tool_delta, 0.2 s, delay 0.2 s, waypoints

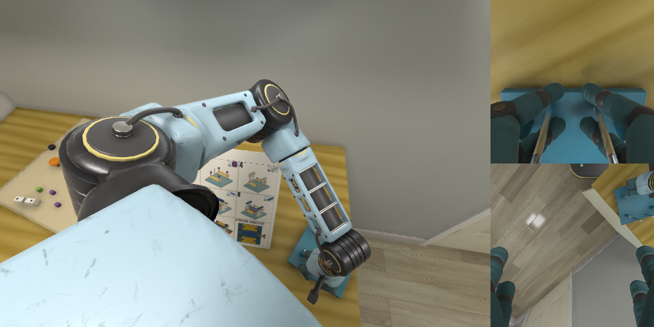R 419 220 -19, 0 100 0, -58 0 81, 112, tips 19 -66 131, 19 66 131, -19 66 131, -19 -66 131. L 185 682 126, 0 100 0, -80 0 59, 14, tips 19 15 131, 19 -15 131, -19 -14 131, -19 16 131. Base. Head 54 54. Camera 723, 0 81 58, 100 1 0

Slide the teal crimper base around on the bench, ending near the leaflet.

R502499500500500500500 L512503500500500502499i500500500m500503499r500500499 B500500500 E499499
